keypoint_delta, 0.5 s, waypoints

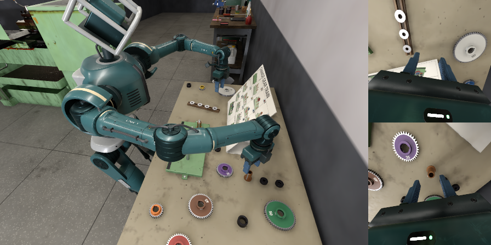R 242 599 416, 0 100 0, 84 0 54, 50. L 196 576 965, 0 100 0, 63 0 78, 50. Base. Camera 687, -2 66 75, 100 3 0

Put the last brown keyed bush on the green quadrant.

R499500494490500554509500449 L500500500 B500500500
